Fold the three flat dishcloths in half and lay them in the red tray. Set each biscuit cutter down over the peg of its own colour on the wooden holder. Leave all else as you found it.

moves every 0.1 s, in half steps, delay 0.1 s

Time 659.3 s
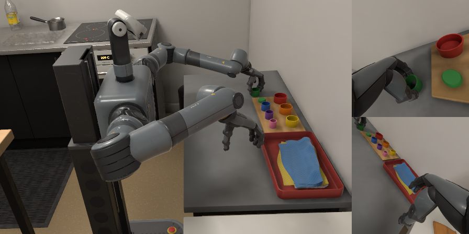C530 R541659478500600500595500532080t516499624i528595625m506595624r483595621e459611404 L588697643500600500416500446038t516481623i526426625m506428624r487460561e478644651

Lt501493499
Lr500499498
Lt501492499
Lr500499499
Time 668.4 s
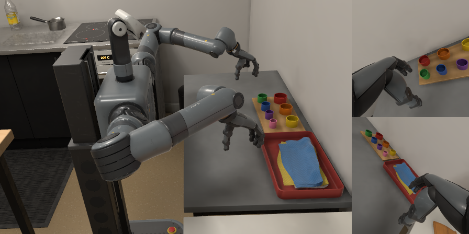C530 R541659478500600500595500532080t516499624i528595625m506595624r483595621e459611404 L569663619500600501405500468078t516501624i528406625m506406625r487460566e460610649

L448482494498516500500t500507499i501493500m500492500
L449486498498514500500t500503500i500497500m500497500
L453490500500512500500t501507499i500496500m500493500
L460494501500512500500t501502500m500498500
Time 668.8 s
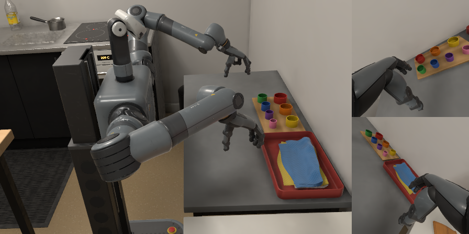C530 R541659478500600500595500532080t516499624i528595625m506595624r483595621e459611404 L558660618501600500402501480092t516508623i529399625m506399625r487460566e446593638

L465496500500510500500t501504499i500496499m500495500
L471498499498508502500t500501500i500498500m500499500e469496487
L477498498498506502500t500503499i500497499m500496500e477504496
L484500499500504500500e482506501
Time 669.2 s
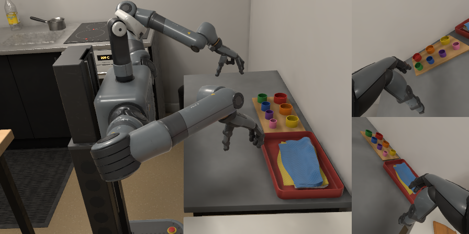C530 R541659478500600500595500532080t516499624i528595625m506595624r483595621e459611404 L550659618500600500401500487096t517511623i529396624m506395625r487460566e439591635

L492500499m500498500
hold
hold
hold
